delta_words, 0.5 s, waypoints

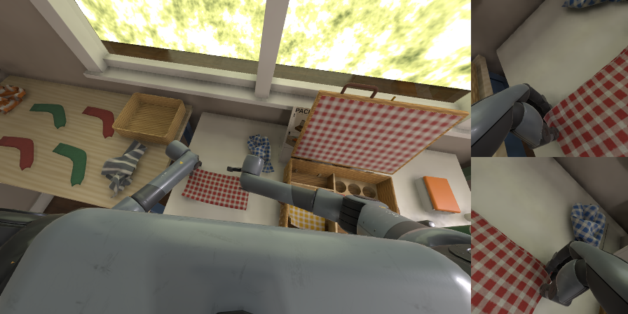R 61 811 281, -4 90 -42, 20 42 88, 14, tips 17 31 124, 25 62 125, 6 62 125, -13 40 66. L -214 812 336, -14 90 -41, -19 -43 -88, 15, tips 16 -31 124, 25 -62 124, 6 -62 124, -13 -40 66. Base. Head 6 63. Camera 1602, 0 89 46, 100 0 0

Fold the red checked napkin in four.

R right 7 away 31 tipaway 4 tipright 1 open 2t500499500i500501500m500500500r500500500 L right 6 up 1 away 31 tipaway 4 tipright 1 open 2t500500500i500499500m500499500r500500500 B500500500 E496499
